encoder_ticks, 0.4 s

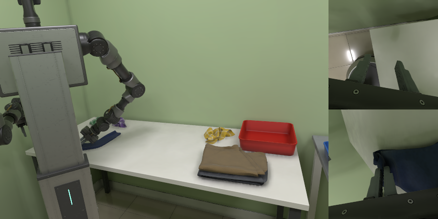R joints 26 39 -101 92 10 -1 -59, 305 -83 30, 25 79 -56, -17 -53 -83, 5. L joints -1 2 -13 112 -8 -99 42, 426 180 132, 21 -1 -98, 34 -94 8, 50. Torso joints 931. Base. Camera -1159 -72 636, 88 -38 -30, -42 -91 -8
2344,2491,900,3098,2163,2036,1376,5,2037,2066,1896,3318,1955,926,2521,50,931,0,0,2048

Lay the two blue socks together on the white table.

2340,2502,899,3097,2165,2048,1373,4,2037,2066,1896,3318,1955,925,2521,50,931,0,0,2048
